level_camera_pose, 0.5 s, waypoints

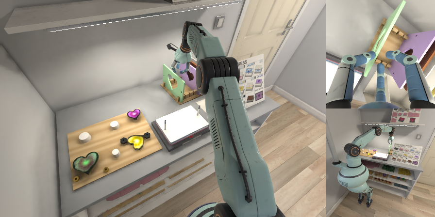R 89 489 789, -16 95 28, 86 0 50, 28, tips 0 -22 146, 19 11 147, -19 11 147. Base. Head -27 46. Camera 1561, 0 72 69, 100 0 0
R522622447484595528586500550028t500500500i500500500m500500500 B500500500 E500500

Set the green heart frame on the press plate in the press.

R520634450484595527586500551028t500499500 E500501
